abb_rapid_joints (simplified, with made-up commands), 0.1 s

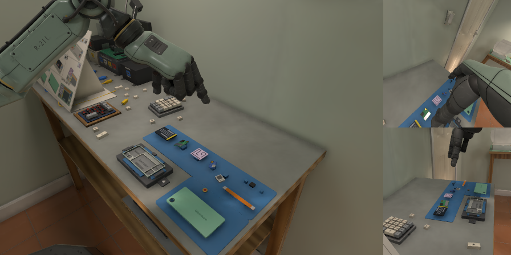R joints 37 1 124 -15 -85 46, 464 -325 194, 31 2 -95, 15 -99 2, 81, tips 20 -13 147, 20 121 150, 8 53 90, -13 48 80. Torso joints 734. Camera 40 -660 461, 67 48 -56, 58 -82 -2
MoveAbsJ [37.3,1.1,123.5,-15.0,-85.3,46.0], v10, fine, tool0;
g_MoveTo 80.6;
Set_thumb [19.5,-13.0,147.5];
Set_index [19.8,120.8,149.7];
Set_middle [7.7,52.7,89.6];
Set_ring [-13.2,48.3,79.8];
Set_torso [734.1];

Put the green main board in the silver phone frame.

MoveAbsJ [37.3,1.5,124.0,-15.0,-86.1,45.8], v200, fine, tool0;
g_MoveTo 81.0;
Set_thumb [19.3,-12.8,147.6];
Set_index [19.6,125.1,148.1];
Set_middle [7.8,52.7,89.5];
Set_ring [-12.9,48.4,80.2];
Set_torso [709.5];
